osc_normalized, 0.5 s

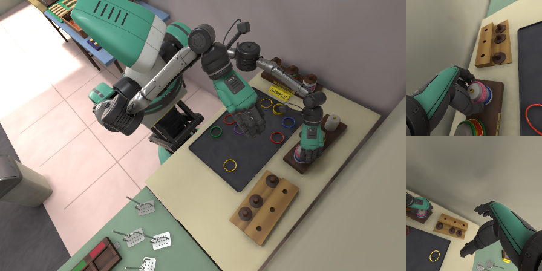R 586 -17 472, 0 0 -100, 99 -17 0, 96, tips 15 -12 123, 21 106 124, 4 106 125, -13 107 122, -28 104 102. L 707 172 86, 1 0 -100, -55 84 0, 53, tips 14 -12 124, 21 -79 125, 4 -80 125, -12 -73 122, -27 -75 109. Base. Camera 816 -288 985, -46 26 -85, 73 66 -20

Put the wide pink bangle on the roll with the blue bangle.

[0.000, 0.000, 0.000, 0.000, 0.000, 0.000, -1.00, 0.000, 0.000, 0.000, 0.000, 0.000, 0.000, 0.000, 0.000, 0.000, 0.000, 0.000, 0.000, 0.000, 0.000, 0.000, 0.005, -0.001, -0.120, 0.000, 0.000, 0.000, 0.20, 0.000, 0.000, 0.000, 0.000, 0.000, 0.000, 0.000, 0.000, 0.000, 0.000, 0.000, 0.000, 0.000, 0.000, 0.000, 0.000, 0.000, 0.000]
